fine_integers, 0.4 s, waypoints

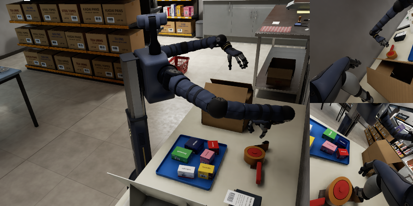R 410 -509 939, 4 15 -99, -33 94 13, 40, tips 15 19 124, 23 74 125, 6 74 125, -10 40 66, -21 39 59. L 558 -73 1118, 6 -37 -93, -18 91 -37, 96, tips 15 12 123, 21 -106 124, 5 -106 125, -13 -107 122, -28 -103 103. Base. Camera -355 -1410 1786, 22 84 -49, 95 -30 -9
40967,-50876,93851,-5043,30299,2238,3975,1508,1940,12411,2336,7406,12506,587,7425,12509,-1011,4042,6582,-2114,3873,5946,55787,-7319,111782,-2971,30418,-5932,9600,1521,1208,12306,2136,-10588,12417,452,-10611,12516,-1269,-10689,12152,-2804,-10318,10292,0,0,0

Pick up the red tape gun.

36983,-59288,86604,-11928,28981,420,4033,1512,1905,12409,2336,7471,12510,587,7481,12509,-987,4042,6684,-2152,3848,5971,55781,-7312,111784,-2970,30401,-5961,9600,1523,1221,12311,2104,-10655,12348,453,-10615,12511,-1264,-10753,12185,-2843,-10449,10209,-21,0,-2
